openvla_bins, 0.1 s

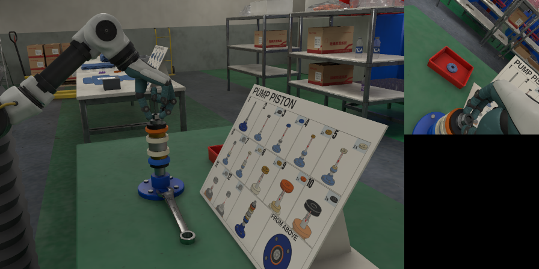R -112 -51 901, 3 96 29, 95 -12 29, 14, tips 13 31 124, 24 60 125, 7 60 124, -10 41 59, -22 41 54. Base. Camera 1209, -4 -96 -29

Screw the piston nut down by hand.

128 128 128 129 165 141 0 128 128 128 128 128 128 128 128 128 128 128 128 128 128 128 128 128 128
